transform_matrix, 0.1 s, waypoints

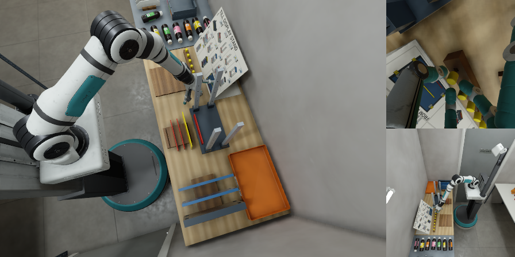R 637 270 58, 42 7 -91, -16 99 0, 27, tips 0 -21 147, 113 -37 129, 13 17 146, -13 18 147, -112 -36 130. Base. Camera 423 -254 1026, 11 29 -95, 96 -27 3
matrix: -0.895 -0.161 0.416 0.637 -0.146 0.987 0.066 0.270 -0.422 -0.001 -0.907 0.058; gripper: 0.027; thumb: 0.000 -0.021 0.147; index: 0.113 -0.037 0.129; middle: 0.013 0.017 0.146; ring: -0.013 0.018 0.147; little: -0.112 -0.036 0.130
base: 0.000 0.000 0.000

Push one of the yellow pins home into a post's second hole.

matrix: -0.895 -0.161 0.417 0.637 -0.147 0.987 0.067 0.270 -0.422 -0.001 -0.907 0.050; gripper: 0.011; thumb: 0.000 -0.012 0.147; index: 0.113 -0.037 0.130; middle: 0.008 0.011 0.146; ring: -0.008 0.010 0.147; little: -0.113 -0.037 0.129
base: 0.000 -0.001 0.000
